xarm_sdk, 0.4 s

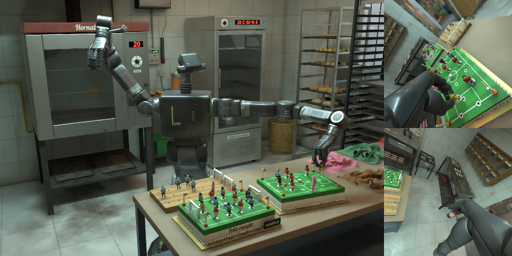R 375 -333 591, 0 0 -100, 100 0 0, 96, tips 15 -12 123, 21 106 124, 4 106 125, -13 107 122, -28 104 102. L 372 675 144, 17 8 -98, -41 91 0, 7, tips 15 -35 124, 23 -57 125, 7 -56 126, -11 -42 56, -22 -42 51. Base. Camera 1995 283 756, -96 -12 -26, -12 99 -1
right.set_servo_cartesian([375.2, -333.0, 591.3, -180.0, 0.2, 89.9])
right.set_gripper_position(850)
right.move_thumb(14.9, -12.0, 123.1)
right.move_index(21.1, 105.6, 124.2)
right.move_middle(3.9, 106.3, 125.3)
right.move_ring(-12.5, 106.7, 121.6)
right.move_little(-28.2, 104.4, 102.2)
left.set_servo_cartesian([371.6, 675.5, 144.5, 179.8, 11.0, -155.8])
left.set_gripper_position(62)
left.move_thumb(15.3, -34.5, 124.1)
left.move_index(23.4, -56.9, 125.5)
left.move_middle(6.5, -56.1, 125.5)
left.move_ring(-10.5, -42.3, 56.1)
left.move_little(-22.0, -41.6, 51.4)
base.move(0.0, 0.0, 0.0)

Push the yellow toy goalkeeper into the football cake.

right.set_servo_cartesian([375.8, -333.1, 591.1, -179.9, 0.1, 89.9])
left.set_servo_cartesian([375.4, 670.7, 131.9, 178.5, 10.7, -160.7])
left.set_gripper_position(0)
left.move_thumb(17.3, -50.4, 117.9)
left.move_index(21.9, -49.1, 122.4)
left.move_middle(6.1, -48.0, 122.1)
left.move_ring(-10.7, -42.6, 55.8)
left.move_little(-21.6, -41.5, 51.4)
